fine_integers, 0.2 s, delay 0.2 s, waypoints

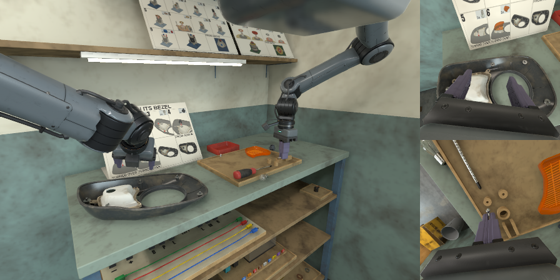R 313 -392 903, 0 0 -100, 96 -29 0, 3. L 392 202 988, 71 -17 -68, -39 -90 -17, 78. Base. Camera -224 364 1217, 79 -55 -26, -58 -82 -2
31295,-39216,90265,25205,18735,19,283,39211,20200,98790,27999,-6876,12469,7818,0,0,0

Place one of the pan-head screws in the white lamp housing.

31605,-37556,93265,25211,18749,17,335,38720,14742,99128,25803,-10092,11027,6918,-11,-10,2
